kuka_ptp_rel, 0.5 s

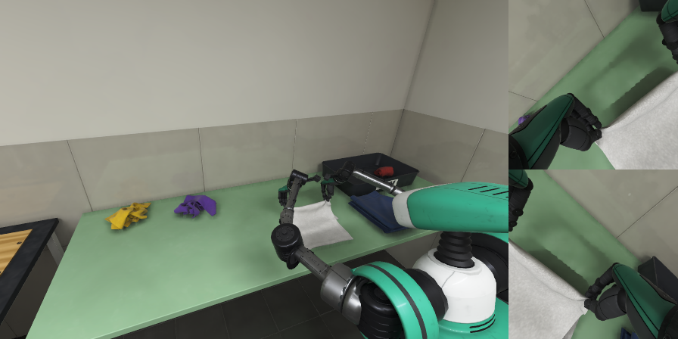R joints 98 22 -69 64 58 -77 34, 716 -105 89, -10 0 -100, 99 8 -10, 0, tips 16 34 125, 22 49 125, 8 49 125, -13 47 122, -28 49 110. L joints 99 22 -69 64 58 -77 35, 717 106 92, -9 1 -100, -99 7 9, 0, tips 15 -35 125, 22 -49 125, 2 -47 126, -13 -46 121, -28 -49 110. Torso joints 143. Base. Camera -138 605 774, 84 -30 -45, -34 -94 1

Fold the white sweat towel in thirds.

R: PTP_REL {A1 1.40, A2 -12.21, A3 -3.32, A4 -25.86, A5 4.74, A6 6.65, A7 -11.19}
L: PTP_REL {A1 1.24, A2 -11.85, A3 -3.77, A4 -25.43, A5 5.15, A6 6.92, A7 -11.09}
SET_torso({t1 0.8})
